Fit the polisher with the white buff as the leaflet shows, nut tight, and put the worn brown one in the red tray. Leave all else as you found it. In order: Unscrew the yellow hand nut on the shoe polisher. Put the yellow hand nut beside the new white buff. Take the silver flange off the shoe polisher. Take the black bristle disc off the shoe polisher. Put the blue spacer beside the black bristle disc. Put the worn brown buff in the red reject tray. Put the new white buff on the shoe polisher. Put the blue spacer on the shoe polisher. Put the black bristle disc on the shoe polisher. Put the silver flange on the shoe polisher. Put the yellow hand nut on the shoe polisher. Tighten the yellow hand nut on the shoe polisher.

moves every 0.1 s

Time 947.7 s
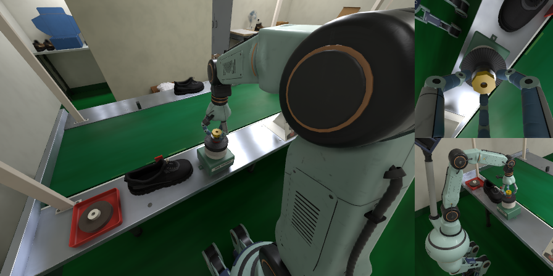C545 R510603359500600500443500582053t500465647i530517647m470517647e534515280

R500500500500446500500
R500500500500447500500
R500500500501446500500
R500500500501446499500
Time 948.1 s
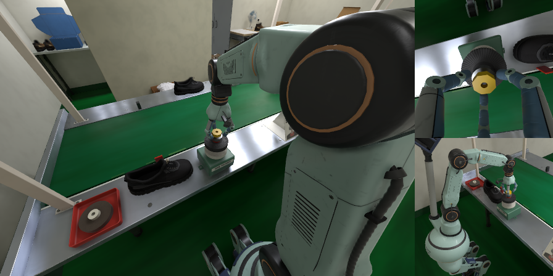C545 R511603359500600500401500516053t500465647i530517647m470517647e534515280

R500500500501445499500
R500500500500446500500
R500500500500447500500
R500500500501446500500
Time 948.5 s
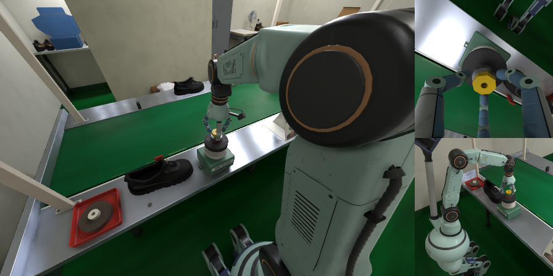C545 R510603359500600500421500439053t500465647i530517647m470517647e534515280

R500500500501446500500
R500500500501446499500
R500500500501446499500
R500500500500450500500
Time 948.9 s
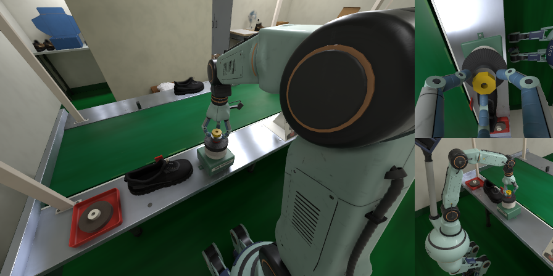C545 R510603359500600500490500401053t500465647i530517647m470517647e534515280

R500500500500469500500
R500500500500489500500
hold
hold
Rt500505500i495497500m504498500
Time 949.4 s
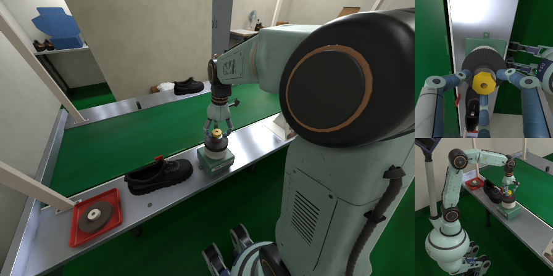C545 R510603359500600500508500400053t500465647i530517647m470517647e534515280

R500500500500502500500
R500500500500505500500t500505500m504498500
R500500500500509500500t500505500i495497500m504497500
R500500500500519500500t500505500i495497500m504497500
